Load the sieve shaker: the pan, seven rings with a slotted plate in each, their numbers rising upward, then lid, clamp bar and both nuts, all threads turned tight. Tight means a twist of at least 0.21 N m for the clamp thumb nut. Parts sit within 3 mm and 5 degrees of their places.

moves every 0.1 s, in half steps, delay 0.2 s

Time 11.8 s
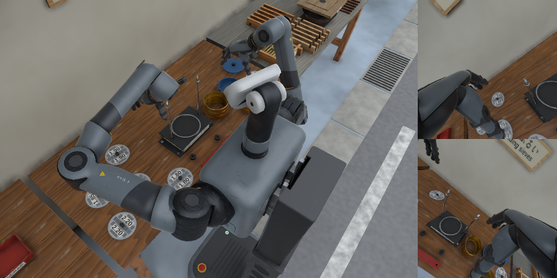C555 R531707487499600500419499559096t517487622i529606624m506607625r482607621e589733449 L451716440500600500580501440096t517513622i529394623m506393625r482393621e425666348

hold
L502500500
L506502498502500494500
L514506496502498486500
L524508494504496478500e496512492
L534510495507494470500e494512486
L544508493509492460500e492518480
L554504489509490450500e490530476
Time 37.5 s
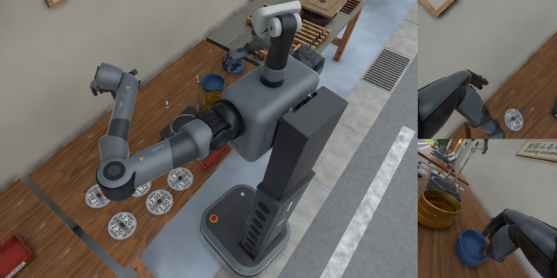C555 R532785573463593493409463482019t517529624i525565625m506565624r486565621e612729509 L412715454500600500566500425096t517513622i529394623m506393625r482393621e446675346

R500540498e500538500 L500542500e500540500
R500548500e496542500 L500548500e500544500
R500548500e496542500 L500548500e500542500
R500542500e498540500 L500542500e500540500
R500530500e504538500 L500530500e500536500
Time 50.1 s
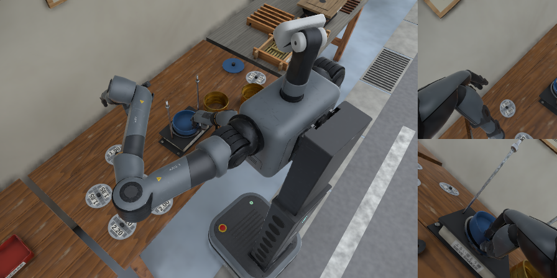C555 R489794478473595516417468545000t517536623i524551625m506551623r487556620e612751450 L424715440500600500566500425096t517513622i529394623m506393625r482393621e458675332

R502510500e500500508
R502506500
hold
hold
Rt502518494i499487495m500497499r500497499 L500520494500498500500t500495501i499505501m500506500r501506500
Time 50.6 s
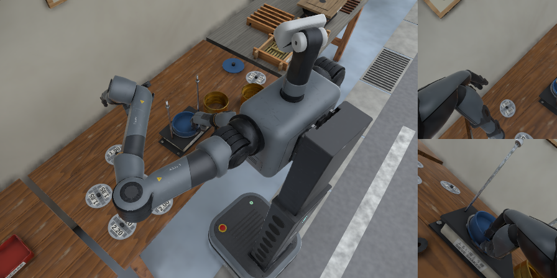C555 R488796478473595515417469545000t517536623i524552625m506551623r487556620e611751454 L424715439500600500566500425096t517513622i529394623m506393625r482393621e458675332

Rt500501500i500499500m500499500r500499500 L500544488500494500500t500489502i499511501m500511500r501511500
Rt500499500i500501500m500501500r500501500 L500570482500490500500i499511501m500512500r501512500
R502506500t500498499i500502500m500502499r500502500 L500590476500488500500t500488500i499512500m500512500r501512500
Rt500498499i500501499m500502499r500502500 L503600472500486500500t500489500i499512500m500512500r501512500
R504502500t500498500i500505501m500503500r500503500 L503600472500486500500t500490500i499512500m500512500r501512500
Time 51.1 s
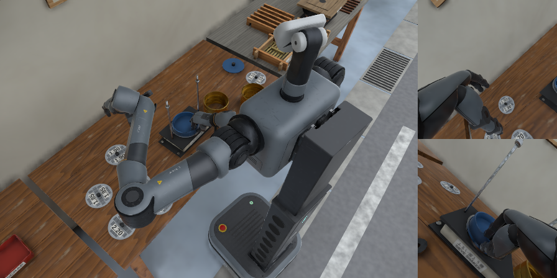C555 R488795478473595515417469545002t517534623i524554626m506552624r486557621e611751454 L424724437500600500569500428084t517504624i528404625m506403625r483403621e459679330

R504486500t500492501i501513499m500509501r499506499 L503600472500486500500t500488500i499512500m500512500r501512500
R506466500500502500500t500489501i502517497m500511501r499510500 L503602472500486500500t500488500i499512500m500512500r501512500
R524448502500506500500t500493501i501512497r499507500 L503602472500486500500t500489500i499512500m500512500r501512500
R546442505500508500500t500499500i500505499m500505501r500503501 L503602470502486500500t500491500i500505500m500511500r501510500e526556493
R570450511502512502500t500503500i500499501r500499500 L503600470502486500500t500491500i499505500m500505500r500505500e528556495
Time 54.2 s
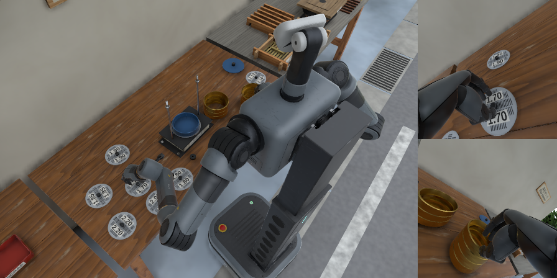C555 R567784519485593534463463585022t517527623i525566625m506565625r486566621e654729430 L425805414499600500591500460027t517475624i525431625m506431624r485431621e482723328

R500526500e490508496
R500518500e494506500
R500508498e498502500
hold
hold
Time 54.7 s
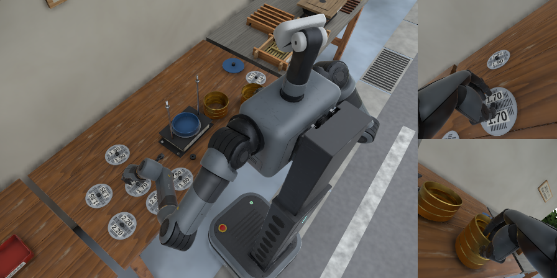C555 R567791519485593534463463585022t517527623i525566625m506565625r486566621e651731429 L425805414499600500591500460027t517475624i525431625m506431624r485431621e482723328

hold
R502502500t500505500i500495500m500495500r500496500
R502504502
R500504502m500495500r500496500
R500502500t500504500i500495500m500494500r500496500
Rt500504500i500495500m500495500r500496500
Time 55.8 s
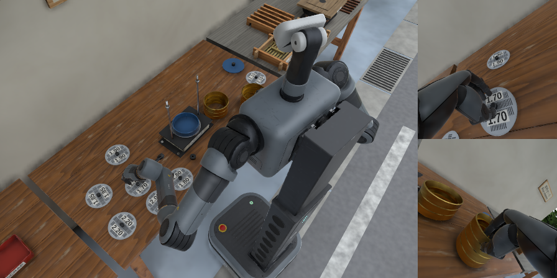C555 R567792519485593534463463585004t517535624i524557625m506555625r486559621e650731428 L425805414499600500591500460027t517475624i525431625m506431624r485431621e482723327

Rt504531484i499483490m500491494r500495498
R500498500t503525488i499486493m500493496
R500490500t503524489i499485493m500492496
R500482500t503523490r500497499
R500470500
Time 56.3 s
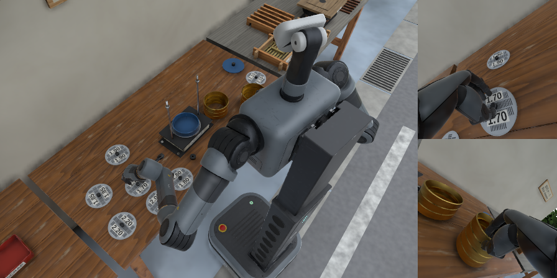C555 R567792519485593534463463585000t517539622i524555624m506553624r486559621e651731428 L425805414499600500591500460027t517475624i525431625m506431624r485431621e482723327

R498464500
R498474500t503527487i499482492m500491495r500496499
Rt504530485i498480491m500490495
Rt504533483i498478490m500489495r500495498
Rr500494498
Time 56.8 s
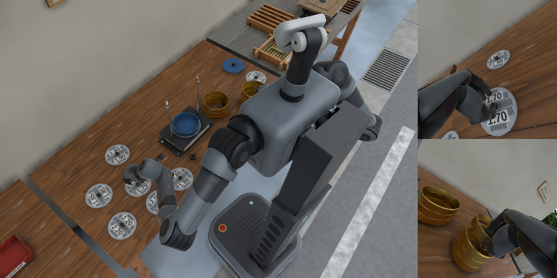C555 R567785519485593534463463585000t517539622i524555624m506553624r486559621e653729430 L425805414499600500591500460027t517475624i525431625m506431624r485431621e482723327

R498498498502500500500m500489494
R482492494502496500500
R462486487502490500500e498506520
R438484477502484500500e493512530
R423486464502480500500e485518528
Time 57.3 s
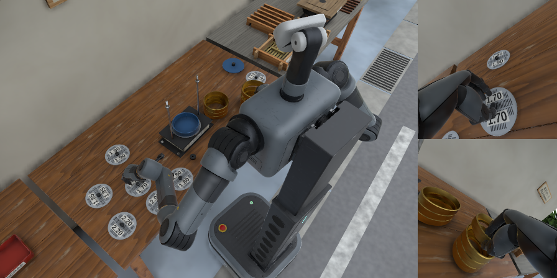C555 R566785518485593534462463585000t517539623i524555625m506552624r486558621e653730430 L425805414499600500591500460027t517475624i525431625m506431624r485431621e482723327

R419490448502478502500e482520520
R421498436502478502500e478520510
R427502429502480500500e478518502
R433502423500480500500
R438500419500478502500
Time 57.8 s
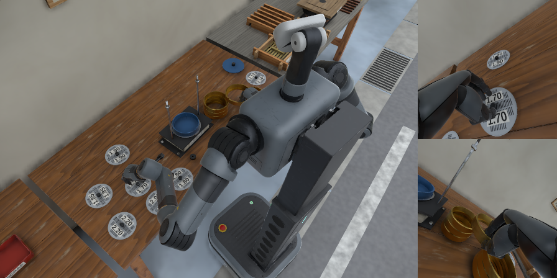C555 R548782509479592533449461577000t517539623i524555625m506552624r486558621e649734436 L425805415499600500591500460027t517475624i525431625m506431624r485431621e482723327

R440500419500478502500
R440498419502480502500
R438498419502480502500e474516497
R431496425500480502500
R425494435500478500500
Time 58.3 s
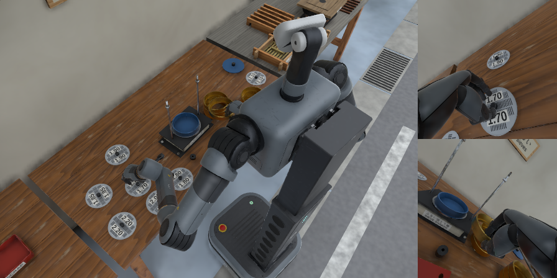C555 R527783485473592529434461564000t517539623i524554625m506552624r486558621e643739433 L425805414499600500591500460027t517475624i525431625m506431624r485431621e482723327

R417494454500478500500
R408496474500480502500
R404500502500484502500e423534549
R409506526502486502500
R429508537500490502500
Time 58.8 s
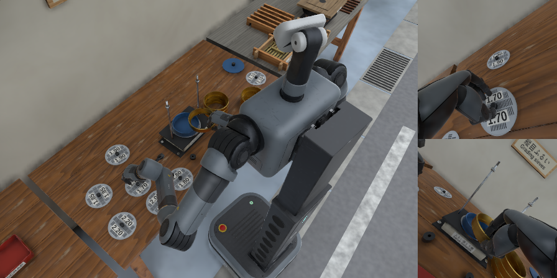C555 R505782470468592523423460550000t517539623i524554625m506552624r486558621e629746438 L425805414499600500591500460027t517475624i525431625m506431624r485431621e482723328

R453508533500494502500
R476504522
R492500510
hold
hold
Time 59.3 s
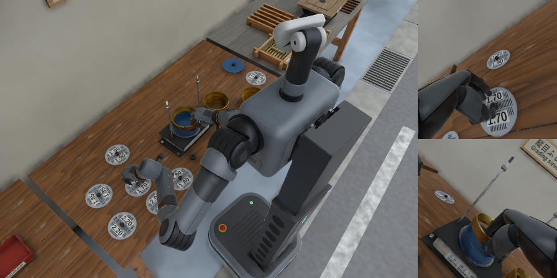C555 R488784477465591521420459543000t517539623i524554625m506552624r486558621e614751448 L425805414500600500591500460027t517475624i525431625m506431624r485431621e482723327

R500512502500500500500 L496514498
R500524504 L494528496
R500528502500500500500 L496532496
R500524500 L500530500
R502516500500500500500 L500520500
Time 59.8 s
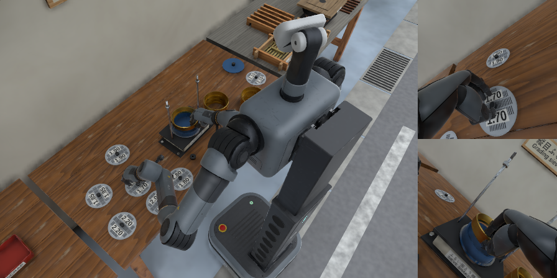C555 R488787477465591521420460544000t517539623i524554625m506552624r486558621e613751448 L424808414499600500591500460027t517475624i525431625m506431624r485431621e482724328

R502508500 L502508500
L500502500
hold
hold
L500500500
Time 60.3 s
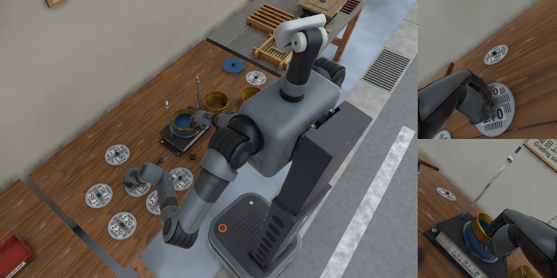C555 R488790477465591521419460543000t517539623i524555625m506552624r486558621e613751447 L424812414499600500591500460027t517475624i525431625m506431624r485431621e483727330

Rt503525488i499483492m500492496r500496498 Lt500497500i500502500m500503500r500503500
Rt501509497i500494498m500497499r500499499 L500504500t500495500i500505500m500505500r500505500
R502502502t500499500i500501500m500501500r500501500 L500506500t500495500r500505500
Rt500499500i500501500r500501500 Lt500495500i500505500m500505500r500505500
R500502500t500498500i500502500m500502500r500502500 Lt500495500i500505500m500505500r500505500
Rt500498500i500502500m500502500r500502500 Lt500494500i500505500m500505500r500505500
Rt499495500i501506500m500507500r499506500 Lt500494500i500505500m500500499r500505500
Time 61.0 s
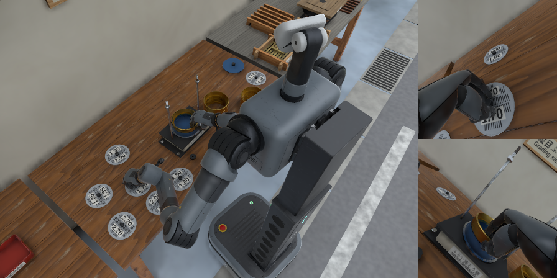C555 R488790477465591521419460543001t518537623i524556625m506554625r486559621e613751448 L424813414500600500591500460019t517471624i525436625m506436625r486436621e483727330

Rt499489500i501510499m500511499r499508500 Lt500494500i500499500m500499500r500505500
Ri501508500m500510500r499506500 L500504500t500493500r500505500
Rt500495501i500504500m500506500r500502500 Lt501492497i500506498m500504499
Lt502486495i499511497m500507498
Lt502480492i499514496m500509497
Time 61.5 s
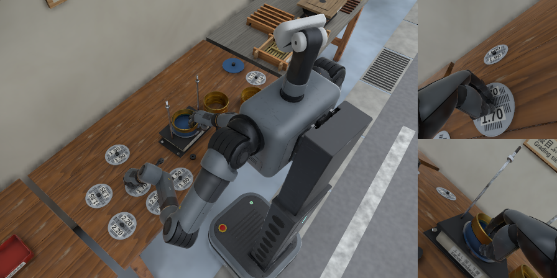C555 R488790477465592521419460544016t517530623i525564625m506562624r486566621e613751447 L424813414500600500591500460013t517467625i525439625m506438625r487443621e483727330

Rt500501500 L500502500
L500494498r500501500
L500486498
L500472500t503480492
L500466500
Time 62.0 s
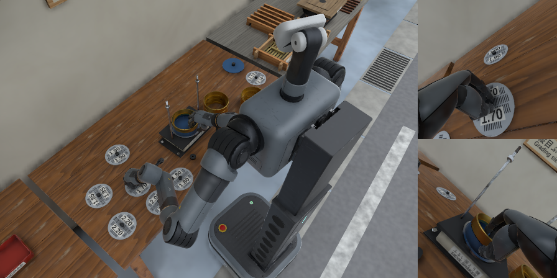C555 R488790477465592521419460544022t517527624i525566625m506566624r486566621e613751447 L424813414500600500591500460009t516465624i525441625m506439625r487446621e483727330

L500476500
L500490500
hold
hold
R502480500 L516490510500502500500
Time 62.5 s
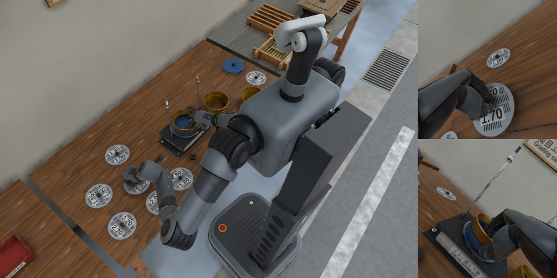C555 R488790477465592521419460544022t517527624i525566625m506566624r486566621e613751447 L424807414499600500591500460008t516465623i525441625m506439625r487446621e482724328

R506458500500502500500 L536480521500504500500e498494494
R526448501500504500500 L555468531500508500500t504481493m500508497
R548450501500506500500 L569458541500510500500
R574460503500510500500e562484487 L577454546500510500500
R592474512498516498500e574476477 L579454546500510498500
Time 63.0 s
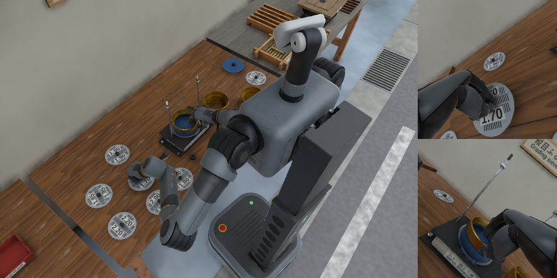C555 R490783477466592521420460545022t517527624i525566625m506566624r486566621e615751448 L431803418500600500590500457008t516465623i525441625m506439625r487446621e482723327

R596488526498520498500e575472469 L579454548500512498500
R591500542500520500500 L579456550500512500500
R587508552500522500500 L579458552500510500500
R583512560500524500500 L577458554500510500500e499526530
R581516562500524498500 L577460556500512500500
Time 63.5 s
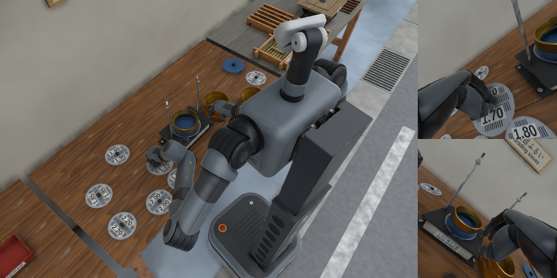C555 R514777483469592525427461556022t517527624i525566625m506566624r486566621e634744441 L452791430500600500585500448008t517465623i525441625m506439625r487446621e484726329

R581518562500524498500 L577464560500512498500
R581518562500522500500e532474481 L573466565500512498500
R583518560500522500500e530476483 L569470569500512500500
R585518558500524500500e524478478 L561476577500510500500
R585516556500524498500e520478476 L548480585500512498500
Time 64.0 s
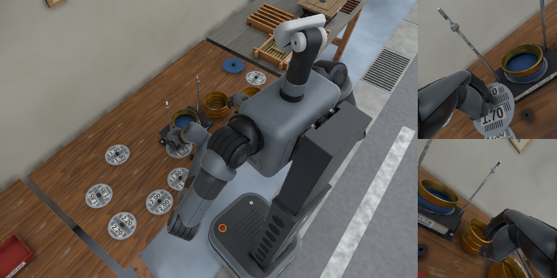C555 R537781499476592530441461571022t517527624i525566625m506566624r486566621e645737435 L474780446500600500579500439008t517465623i525441625m506439625r487446621e485735340

R585514554500522498500e516480478 L530484595500512498500t502481494
R583514550500522500500 L510494598500512500500
R569512541500518500500 L486504596500514500500
R551508531500512500500 L468512587502514500500
R528504517500508500500 L463514569502510498500e479488552
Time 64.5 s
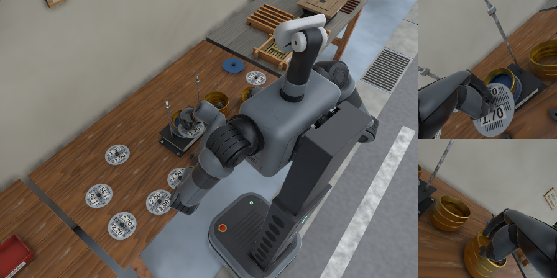C555 R561785514483592534458462582022t517527624i525566625m506566624r486566621e651731429 L485776470500600500572500431008t517465624i525441625m506439625r487446621e484743366

R510500506 L465512547502506498500e481488536
L478508524502504500500
L490504508
hold
hold
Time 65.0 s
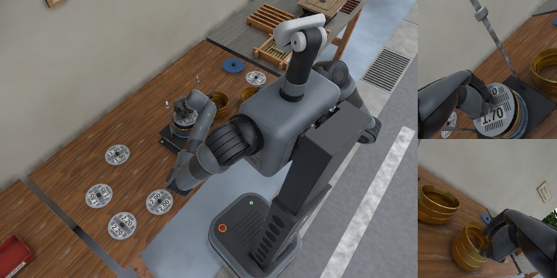C555 R568787519485593535463462585022t517527624i525566625m506566624r486566621e652730427 L477779487500600499566499425008t517465624i525441625m506439625r487446621e480741379

hold
R496518498 L498514500
R496536498 L496528500502500500500
R498546500e478518494 L498534498
R498548500 L500532498
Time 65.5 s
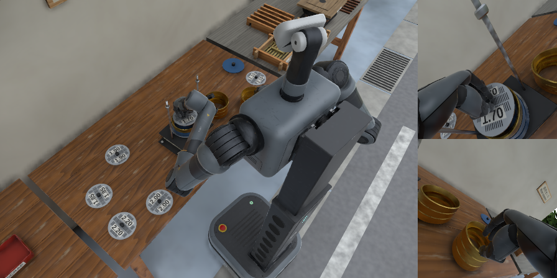C555 R568788519485593535463462585022t517527624i525566625m506566624r486566621e651731426 L477780487500600500566500425008t517465624i525441625m506439625r487446621e480741379

R500532500 L500530500
R502514500 L500528500
L500520500t501482493
L500508500
L500502500
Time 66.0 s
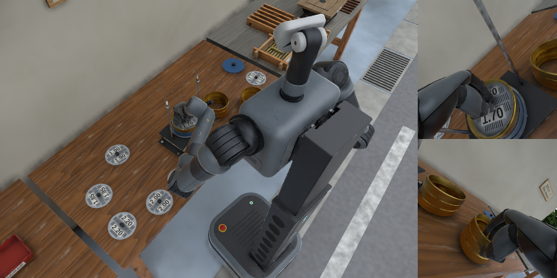C555 R567797519485592535463462585022t517527624i525566625m506566624r486566621e646734424 L476789487500600501566501425008t517465624i525441625m506439625r487446621e482742378

hold
hold
R500502500t500503500i500497500m500497500r500498500 Lt501486495i499509497m500506497
Rt500505500i499495500m500495500r500495500 L500498500t500495499i500503499m500502499
R500502502t500505500i499494500 Lt500501500i500499500m500499500r500499500
Rt500505500i499494500m500495500r500495500 Lt500501500i500498500r500498500
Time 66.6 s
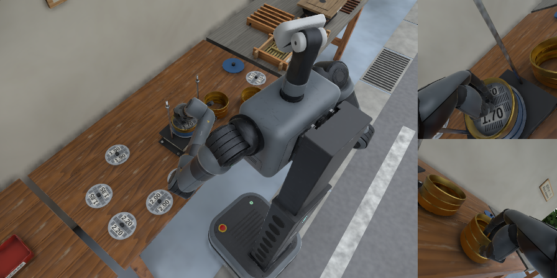C555 R567798519485592535463462585022t517528624i525566625m506566624r486566621e646734424 L476790487500600501566501425008t516465624i525441625m506439625r487446621e482743378

Rt500505500i499494500m500495500r500495500 Lt500501500i500498500m500498500r500497500
Ri499494500m500495500r500495500 Lt500502500i500498500m500497500r500497500
Rt500505500i499494500m500495500r500495500 Lt500506500i501495500m500494500r499493500
Rt500501500i500495500m500495500r500501500 Lt501509500i501493500m500492500r499488500
Ri500498499m500495500 Lt501507500m500496500r499489500
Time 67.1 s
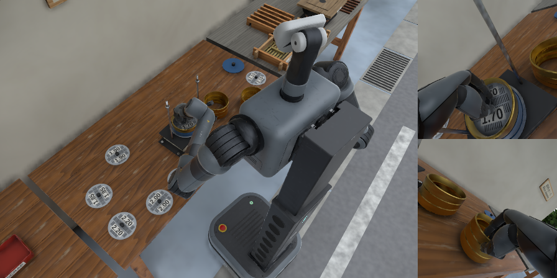C555 R567798519485593535463462585005t517535624i524557625m506558625r486559621e645734424 L476790487500600501566501425014t516468624i525438625m506437625r487444621e482743378

Rt501509497i499493497m500499499r500497499 Lt500503500
Rt503523491i499486494m500496497r500496499
Rt503529487i499483492m500495496r500496498
R500492500t503527488r500496498
R500482500i499483493m500494497
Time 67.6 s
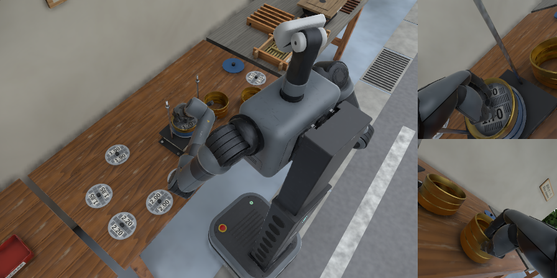C555 R567798519485593535463462585000t517537624i524554625m506553624r486559621e646734425 L476790487500600501566501425028t517475624i525431625m506431625r486432621e482743378

R500470500t504526488
R500464500t504527488i499482492
R500474500t504529487i498481491
R500488500t505532484i498479490m500492496r500495498
Rt505535481i498477488m500491495
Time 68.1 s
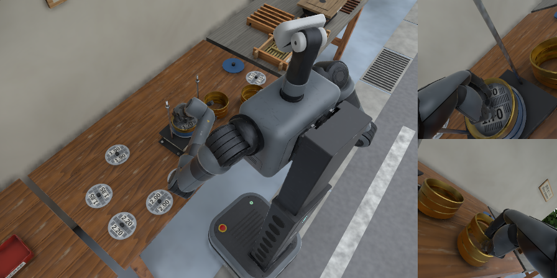C555 R567793519485593534463462585000t517538623i524554625m506553624r486559621e648733426 L476790487500600501566501425028t516475624i525431625m506431625r485432621e482743378

Rr500494498
R498498498 L500496498
R484490490502498500500 L500480498
R466478479502496500500e502500510 L502462496
R445470465500492500500e498504514 L506452488
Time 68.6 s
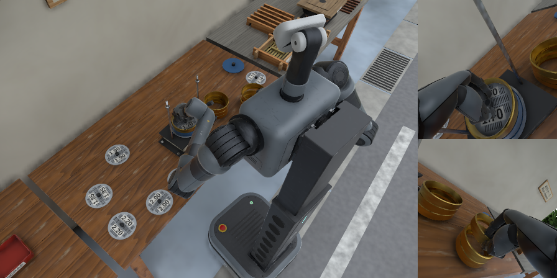C555 R567792519485593534463462585000t516539623i524553625m506553624r486559621e649732426 L476789487500600501566501425028t516475624i525431625m506431625r485432621e482743378

R429468455500490500500e488512508 L515454474
R421470446500488500500 L527472449
R419474440502486500500 L533492425500498500500e507500436
R421482434502484500500 L530506411e508496420
R423486430500484500500 L522516406498498500500e512490410
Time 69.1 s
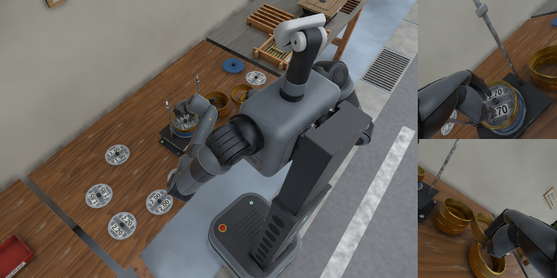C555 R554785511483593533458462582000t517539623i524553625m506553624r486559621e647735428 L479779483500600501566501425028t516475624i525431625m506431625r485431621e482742372

R429488427500482502500 L508530404e512480406
R433486423500480502500 L492538408498498500500e508470404
R436482421500478500500 L482542410
R436480421500476500500 L478546414500498500500
R433480425500476502500e476516512 L474550415
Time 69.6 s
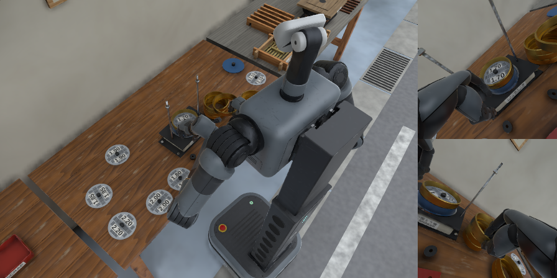C555 R533781492478593531445462575000t517539623i524553625m506553624r486559621e640739427 L484784458500600501567501426028t516475624i525431625m506431625r485431621e484738348

R429480435500474502500 L474550415498498500500
R419484452500472500500 L472550417498496500500
R409490472500472500500 L474548421e507456448
R406498502498476500500 L477540436
R409504528498480500500e427528571 L483530452
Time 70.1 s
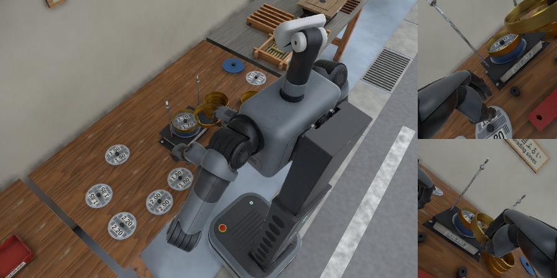C555 R513776472472593525430462560000t517539623i524553625m506553624r486559621e631744430 L477797434500600500568500427028t516475624i525431625m506431625r485431621e486726327

R429506539500484502500e442518577 L493518474
R453506539500490502500t506534482m500492496r500493497e461508561 L498506490500498500500
R477504526e479502534 L500500498
R492500510
hold
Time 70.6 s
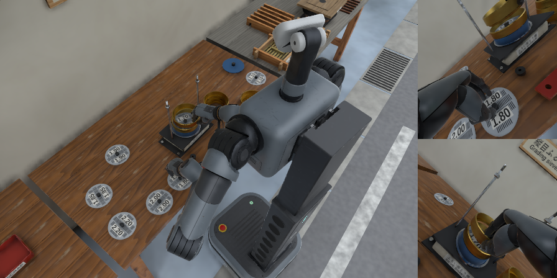C555 R490777476468593519419463545000t517539623i524553625m506553624r486559621e614751448 L472805421500600500569500428028t516475624i525431625m506431625r485431621e488720321

hold
R500498502
hold
hold
hold
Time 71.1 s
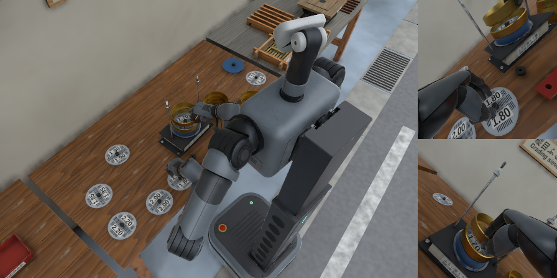C555 R488777477468593518419463545000t517539623i524553625m506553624r486558621e613751449 L472805421500600500570500428028t516475624i525431625m506431625r485431621e488720321

R500510498 L498514500
R500524500 L498530502
R502528500 L498536502
R502524500 L500532500
R500516500 L502522500
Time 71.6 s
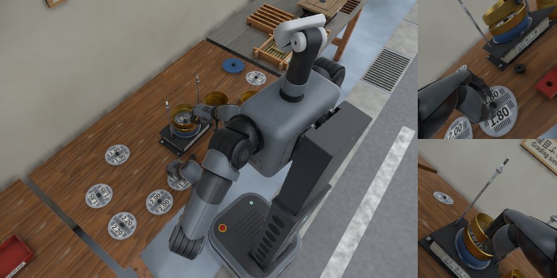C555 R488781477468593518419463545000t517539623i524553625m506553624r486558621e613751449 L471809421500600500570500428028t516475624i525431625m506431625r485431621e489722322

R500506500 L500510500
hold
hold
R500502500498500500500t504526488i499482492m500495497r500496498 L500504498t500494500i500504500m500503500r500503500
R500500500t501509497i499494498m500498499r500498499 L500506498t500492500i499506500m500506500r500505500
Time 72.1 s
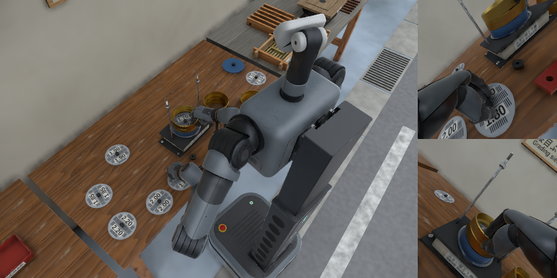C555 R488783477467593518419463545000t517539623i524553625m506553624r486558621e613751448 L471813421500600500569500428028t516475624i525431625m506431625r485431621e490725323

Rt500499500i500501500m500501500r500501500 Li499506500r500505500
Rt500499500i500501500m500501500r500501500 L500506500t501491499i499507500m500506500r500505500
Rt500499500i500501500m500502500r500502500 Lt501492499i499507500m500506500r500505500
Rt500498500i500502500m500502500r500503500 Lt501491499i499507499m500501499r500505500
Rt500495500i501508500m500506500r499506500 Li500501499r500505500
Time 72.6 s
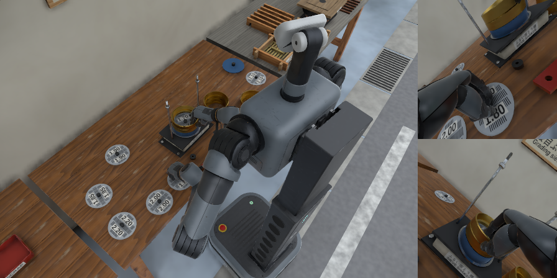C555 R488783477467593518419463545002t517536623i524556626m506554624r486560621e613751448 L472813421500600500569500428016t516470625i525438625m506437625r486437621e490725323

Rt500489500i501516500m500510501r499509500 Lt501494498i500505498m500503499r501507500
Ri501509499r499506500 Lt502487495i499509497m500506498
Rt500495500r500502500 Lt503481493i499514496m500509498
Ri500498499m500502500r500498500 Lt503480492i499514495m500508497
Rt500501500m500501500 L500502498
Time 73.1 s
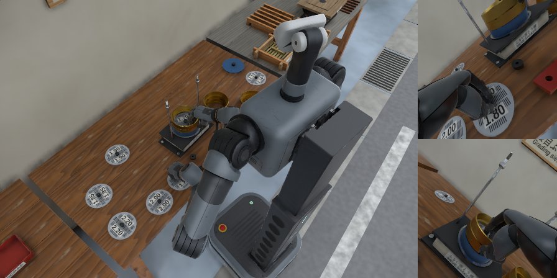C555 R488783477467593518419463545023t517526623i525568625m506564625r486568621e613751448 L471813422500600500569500428010t516466624i525441625m506438625r487446621e490725323

Rt500501500 L500496498i499512495
L500486498t502481493
L500472500t502486496i499508497m500505498
L500466500
L500476500e486486496
